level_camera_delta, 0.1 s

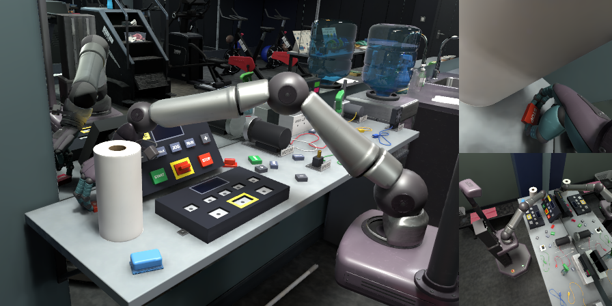R -297 495 897, -11 98 13, -78 0 -63, 39, tips 15 19 124, 24 73 126, 6 73 125, -10 40 62, -21 39 56. Base. Camera 514, 2 36 93, 100 -5 0

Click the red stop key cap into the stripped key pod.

R501485501500500500485t501514497i499492499m500492498r500500497l500500498 B500500500
